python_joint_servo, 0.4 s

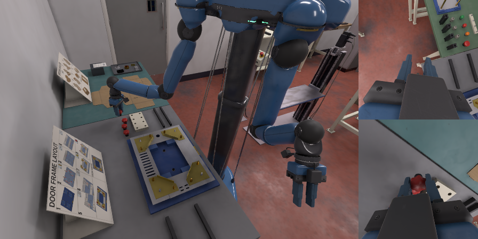R joints 64 13 87 0 -100 11, 273 -610 69, 0 -1 -100, -97 -25 0, 34. L joints 37 -3 141 1 -103 -1, 395 445 285, 48 33 -81, 57 -82 0, 30. Torso joints 804. Base. Camera 874 281 861, -64 -43 -64, -58 81 3
right.servo_j([1.114, 0.226, 1.524, -0.004, -1.740, 0.199])
right.gripper.move(0.034)
left.servo_j([0.643, -0.044, 2.458, 0.021, -1.791, -0.023])
left.gripper.move(0.030)
torso.move(0.804)
base.move(0.000, 0.000, 0.000)

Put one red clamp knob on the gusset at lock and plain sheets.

right.servo_j([0.971, 0.077, 1.833, -0.003, -1.911, 0.239])
right.gripper.move(0.023)
left.servo_j([0.644, -0.044, 2.458, 0.022, -1.791, -0.023])
